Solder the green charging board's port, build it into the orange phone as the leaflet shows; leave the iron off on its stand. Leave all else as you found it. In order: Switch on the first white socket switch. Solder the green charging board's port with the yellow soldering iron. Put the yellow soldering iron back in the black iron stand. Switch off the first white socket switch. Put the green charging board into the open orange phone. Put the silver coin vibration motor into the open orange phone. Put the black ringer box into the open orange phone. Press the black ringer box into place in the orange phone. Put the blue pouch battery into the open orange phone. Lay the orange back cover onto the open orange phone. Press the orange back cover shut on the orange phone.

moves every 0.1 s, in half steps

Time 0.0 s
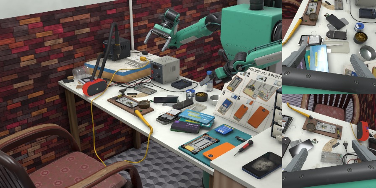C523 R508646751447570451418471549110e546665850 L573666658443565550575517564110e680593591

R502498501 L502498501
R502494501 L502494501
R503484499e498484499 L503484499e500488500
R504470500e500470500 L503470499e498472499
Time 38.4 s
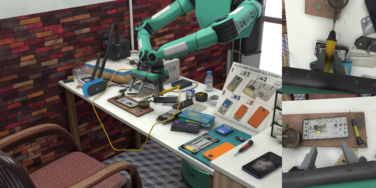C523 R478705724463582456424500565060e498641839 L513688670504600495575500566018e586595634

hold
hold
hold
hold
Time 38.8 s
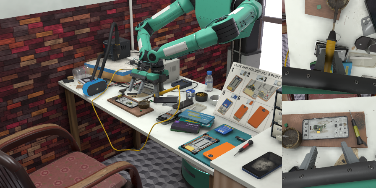C523 R478705724463582456424500565060e498641839 L513688670504600495575500566018e586595634

hold
hold
hold
hold
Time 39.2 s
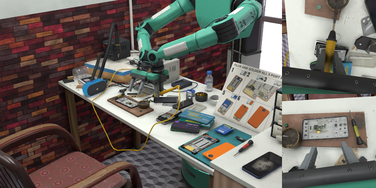C523 R478705724463582456424500565060e498641839 L513688670504600495575500566018e586595634

hold
hold
hold
hold
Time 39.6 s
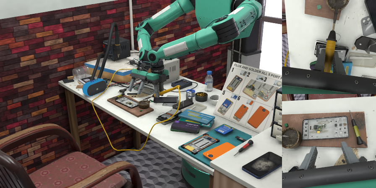C523 R478705724463582456424500565060e498641839 L513688670504600495575500566018e586595634

hold
hold
hold
hold
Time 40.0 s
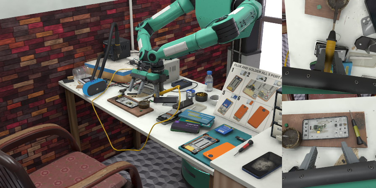C523 R478705724463582456424500565060e498641839 L513688670504600495575500566018e586595634

hold
hold
hold
hold
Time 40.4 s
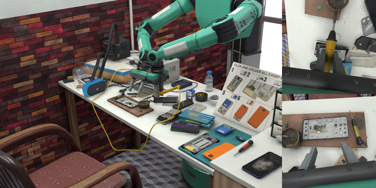C523 R478705724463582456424500565060e498641839 L513688670504600495575500566018e586595634

hold
hold
hold
hold
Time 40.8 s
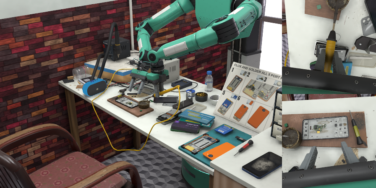C523 R478705724463582456424500565060e498641839 L513688670504600495575500566018e586595634

hold
hold
hold
hold
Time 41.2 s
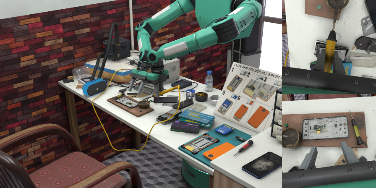C523 R478705724463582456424500565060e498641839 L513688670504600495575500566018e586595634

hold
hold
hold
hold
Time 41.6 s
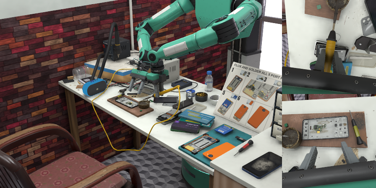C523 R478705724463582456424500565060e498641839 L513688670504600495575500566018e586595634

hold
hold
hold
hold
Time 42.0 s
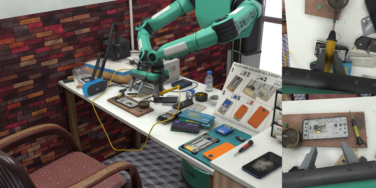C523 R478705724463582456424500565060e498641839 L513688670504600495575500566018e586595634

hold
hold
hold
hold
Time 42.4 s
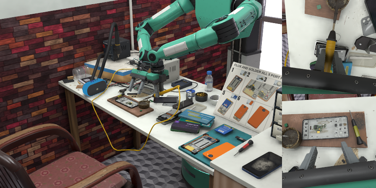C523 R478705724463582456424500565060e498641839 L513688670504600495575500566018e586595634

hold
hold
hold
hold
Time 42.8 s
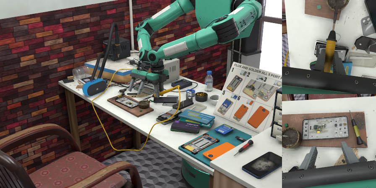C523 R478705724463582456424500565060e498641839 L513688670504600495575500566018e586595634

hold
hold
hold
hold
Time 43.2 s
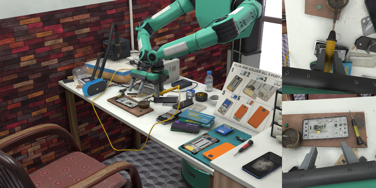C523 R478705724463582456424500565060e498641839 L513688670504600495575500566018e586595634

hold
hold
hold
hold
